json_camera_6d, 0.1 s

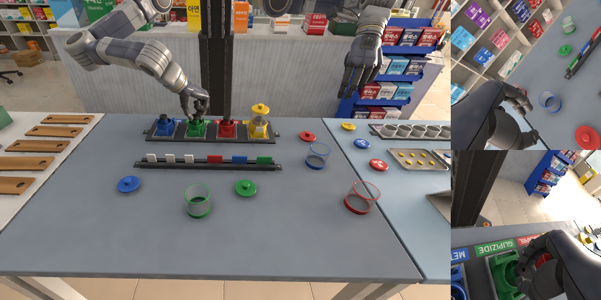R -104 -119 716, -2 77 64, 75 -41 52, 17, tips 14 31 124, 24 64 125, 6 62 124, -10 40 59, -21 40 54. L 332 -167 587, -2 77 64, 36 -59 72, 29, tips 15 -25 125, 23 -69 126, 6 -69 125, -10 -40 66, -21 -39 60. Base. Camera 445, 2 -77 -64
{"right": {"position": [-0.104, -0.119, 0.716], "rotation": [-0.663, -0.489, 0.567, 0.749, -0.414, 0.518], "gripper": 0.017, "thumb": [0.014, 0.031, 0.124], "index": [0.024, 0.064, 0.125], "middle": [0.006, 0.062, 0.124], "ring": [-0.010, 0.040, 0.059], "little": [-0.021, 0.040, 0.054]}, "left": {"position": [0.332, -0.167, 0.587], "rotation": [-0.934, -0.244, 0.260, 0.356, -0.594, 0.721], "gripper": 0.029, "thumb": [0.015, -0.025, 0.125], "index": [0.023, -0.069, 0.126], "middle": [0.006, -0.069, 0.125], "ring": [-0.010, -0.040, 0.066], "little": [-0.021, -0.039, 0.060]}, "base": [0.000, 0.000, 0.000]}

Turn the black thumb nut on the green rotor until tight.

{"right": {"position": [-0.105, -0.118, 0.718], "rotation": [-0.259, -0.623, 0.738, 0.966, -0.153, 0.210], "gripper": 0.002, "thumb": [0.017, 0.050, 0.118], "index": [0.022, 0.055, 0.123], "middle": [0.006, 0.055, 0.121], "ring": [-0.010, 0.041, 0.057], "little": [-0.021, 0.041, 0.052]}, "left": {"position": [0.332, -0.167, 0.588], "rotation": [-0.935, -0.243, 0.260, 0.355, -0.595, 0.721], "gripper": 0.029, "thumb": [0.016, -0.025, 0.125], "index": [0.023, -0.069, 0.126], "middle": [0.006, -0.068, 0.125], "ring": [-0.010, -0.040, 0.066], "little": [-0.021, -0.039, 0.059]}, "base": [0.000, 0.000, 0.000]}
